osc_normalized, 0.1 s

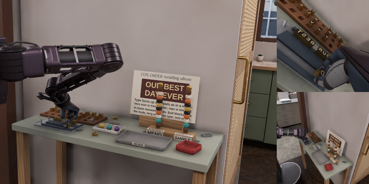R 405 -58 28, 0 0 -100, 99 14 0, 6, tips 13 25 104, 13 51 105, 5 37 53, -8 35 48, -18 35 43. Base. Camera -541 -975 462, 83 51 -21, 53 -85 5

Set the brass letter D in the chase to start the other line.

[0.000, 0.000, 0.000, 0.000, 0.000, 0.000, 0.82, -0.001, -0.021, 0.001, 0.000, 0.019, 0.000, 0.000, 0.000, 0.000, 0.000, 0.000, 0.000, 0.000, 0.000, 0.000, 0.000, 0.000, 0.000]
